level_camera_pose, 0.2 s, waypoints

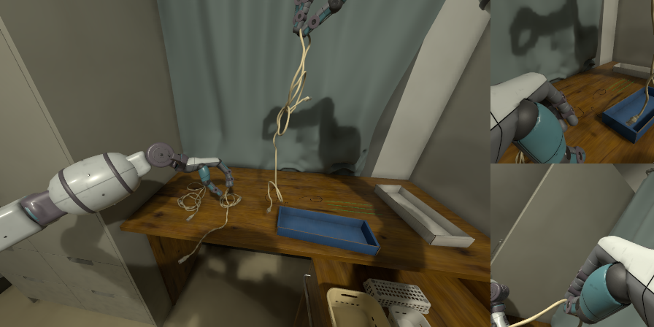R 129 -119 469, -50 82 28, -72 -57 40, 0, tips 20 49 153, 25 63 155, 6 61 153. L -83 359 533, 53 83 -19, -59 20 -78, 36, tips 21 -30 153, 30 -86 155, 6 -86 155. Base. Head 14 26. Camera 633, 0 44 90, 100 0 0
R532470367450582528428443540000t500500500i500500500m500500500 L479590383553583481441520422036t500500500i500500500m500500500 B500500500 E500500

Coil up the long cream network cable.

Rt504525490i503482493m501496498 L486590377569571488455530416035t500501500i500501500m500501500 E496503
